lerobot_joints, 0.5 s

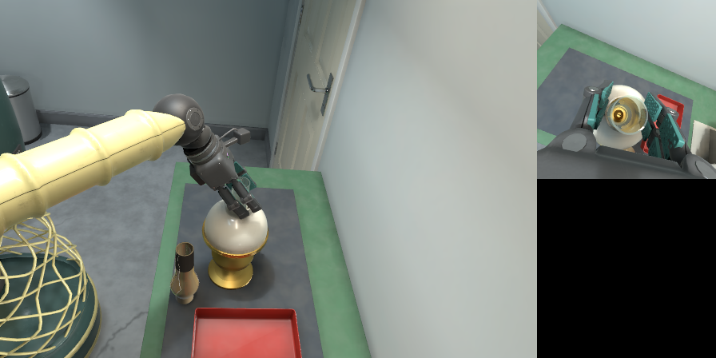R joints 133 53 60 114 88 61 52, 777 -232 263, 57 10 -81, 15 -99 -2, 54. Torso joints 506. Camera 722 -822 809, 13 76 -64, 99 -5 14
{"j1.pos": 132.9, "j2.pos": 53.2, "j3.pos": 59.9, "j4.pos": 113.7, "j5.pos": 87.7, "j6.pos": 61.1, "j7.pos": 52.3, "grip.pos": 48, "t1.pos": 505.6}

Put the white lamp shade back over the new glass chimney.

{"j1.pos": 133.0, "j2.pos": 53.7, "j3.pos": 59.7, "j4.pos": 114.5, "j5.pos": 86.6, "j6.pos": 60.7, "j7.pos": 53.1, "grip.pos": 39, "t1.pos": 505.7}
